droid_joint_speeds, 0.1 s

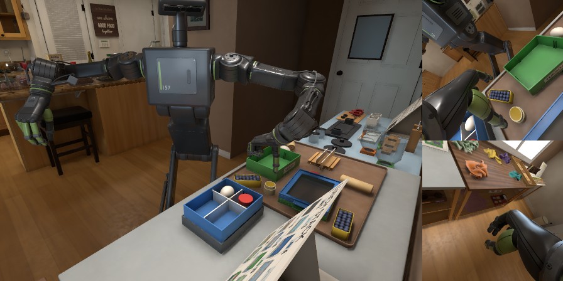R joints 57 78 -51 120 67 -74 40, 442 -346 219, -7 0 -100, 100 1 -7, 17, tips 15 31 125, 24 63 125, 6 63 125, -10 41 66, -21 39 60. L joints 62 72 -74 95 119 -101 -117, 313 356 120, -9 -7 -99, 76 65 -11, 96, tips 15 13 123, 23 -106 124, 7 -106 125, -10 -40 66, -22 -39 60. Torso joints 449. Base. Camera 1046 263 512, -91 -12 -40, -13 99 0

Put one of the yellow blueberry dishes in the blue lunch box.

[0.00, 0.01, 0.00, 0.01, 0.00, 0.01, 0.00, 0.82, 0.000, 0.000, 0.000, 0.000, 0.000, 0.000, 0.000, 0.000, 0.000, 0.000, 0.000, 0.000, 0.000, 0.000, 0.000, 0.00, 0.01, 0.00, 0.01, 0.00, 0.00, 0.00, 0.00, 0.000, 0.000, 0.000, 0.000, 0.000, 0.000, 0.000, 0.000, 0.000, 0.000, 0.000, 0.000, 0.000, 0.000, 0.000, 0.000, 0.039, -0.062, 0.60]
